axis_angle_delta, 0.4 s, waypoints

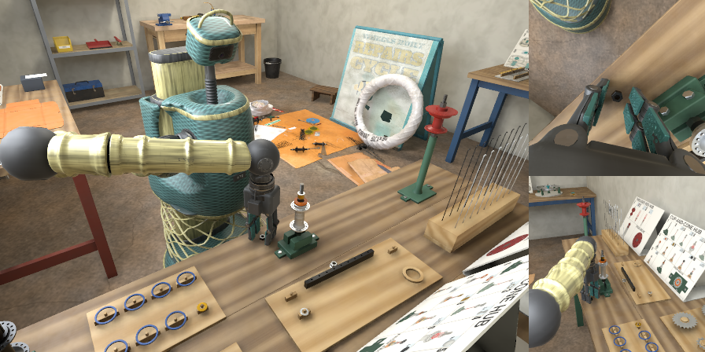R 571 -213 23, 1 0 -100, 93 38 1, 36. Base. Camera 1081 -671 622, -63 58 -52, 67 74 0

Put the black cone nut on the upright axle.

position: 0.0 0.0 -0.6; rotation: 0.76 -0.12 -0.63 0.1
base: 0.0 0.0 0.0
